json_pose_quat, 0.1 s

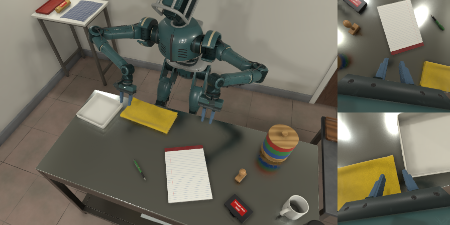R 467 -172 66, 42 -1 -91, -2 -100 0, 47. L 504 351 201, 40 1 -92, 0 -100 -1, 30. Base. Camera 1219 524 1162, -55 -30 -78, -42 91 -5
{"right": {"position": [0.467, -0.172, 0.066], "rotation": [0.002, 0.977, -0.010, 0.213], "gripper": 0.047}, "left": {"position": [0.504, 0.351, 0.201], "rotation": [0.003, -0.979, 0.001, -0.206], "gripper": 0.030}, "base": [0.000, 0.000, 0.000]}

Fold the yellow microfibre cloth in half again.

{"right": {"position": [0.467, -0.164, 0.041], "rotation": [0.001, 0.977, -0.009, 0.214], "gripper": 0.042}, "left": {"position": [0.504, 0.351, 0.200]}}
